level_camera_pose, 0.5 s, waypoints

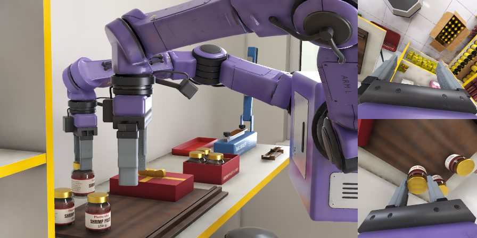R -229 310 1420, 0 100 1, 38 1 -93, 46. L -71 215 934, 0 100 0, -7 0 -100, 94. Base. Camera 1290, 0 14 99, 100 -1 0
R443577605500600501538501407046 L482554483500600500493500400094 B500500500

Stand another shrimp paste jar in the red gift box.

R463565628499600504538505408036 L483554483500600500493500400094
